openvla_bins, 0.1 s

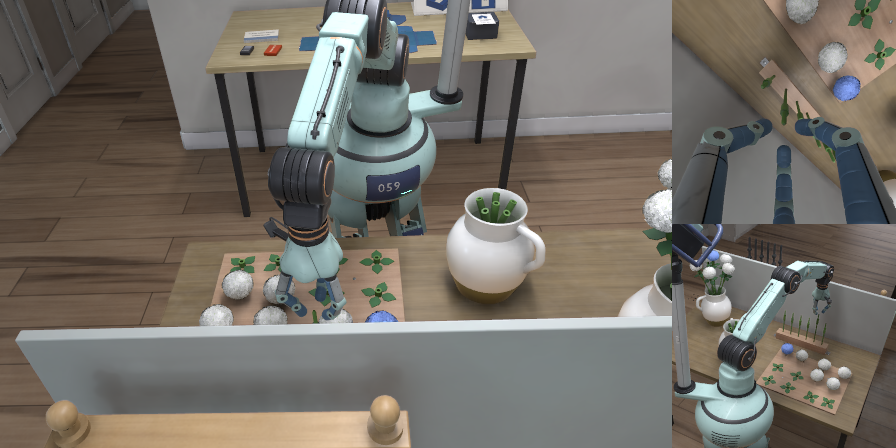R -32 132 910, 5 78 62, 96 -22 20, 31, tips 0 -24 147, 20 12 146, -20 12 146. Base. Camera 930, -6 -78 -63

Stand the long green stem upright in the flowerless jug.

128 129 130 128 128 128 55 128 128 128 128 128 128 128 128 128 128 128 128
